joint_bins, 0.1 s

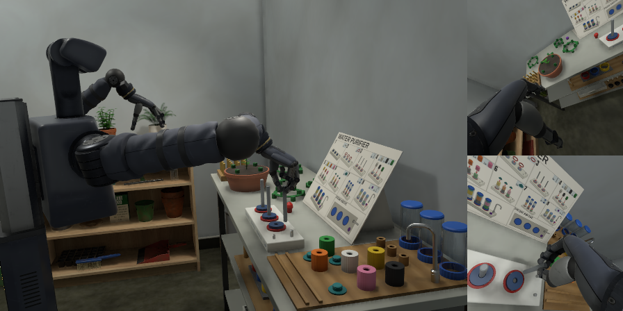R joints 104 50 -101 108 62 -90 94, 570 -272 163, 0 0 -100, 79 -61 0, 3, tips 15 35 124, 24 54 125, 6 53 125, -10 43 56, -22 42 51. L joints 90 89 -50 120 96 -90 23, 404 378 313, 0 0 -100, -98 18 0, 96, tips 15 12 123, 21 -106 124, 4 -106 125, -13 -107 122, -28 -104 102. Torso joints 598. Base. Camera -161 -1180 502, 51 83 -20, 84 -53 -5

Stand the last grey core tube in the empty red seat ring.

128 126 128 129 129 126 130 0 128 128 128 128 128 128 128 128 128 128 128 128 128 128 128 128 128 128 128 128 128 128 255 128 128 128 128 128 128 128 128 128 128 128 128 128 128 128 128 128 128 128
